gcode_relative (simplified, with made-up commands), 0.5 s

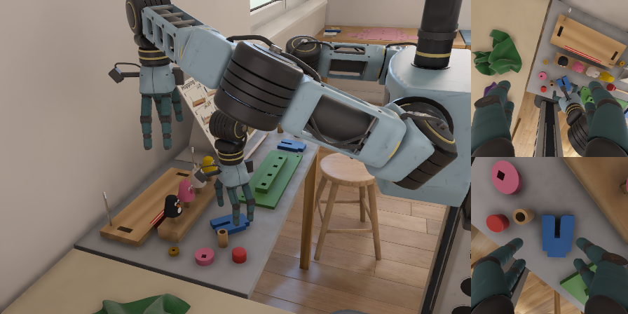R 432 96 60, -5 4 -100, 72 -69 -6, 78, tips 19 -47 131, 19 47 131, -19 47 131, -19 -47 131. L 531 213 314, 0 0 -100, 32 -95 0, 112, tips 19 66 131, 19 -66 131, -19 -66 131, -19 66 131. Base. Camera 123 830 631, 34 -82 -47, -93 -37 -3

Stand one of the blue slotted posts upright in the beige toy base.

T1 G91 G1 X2.7 Y-1.2 Z0.0 A-0.5 B-0.7 C0.0 S77.8
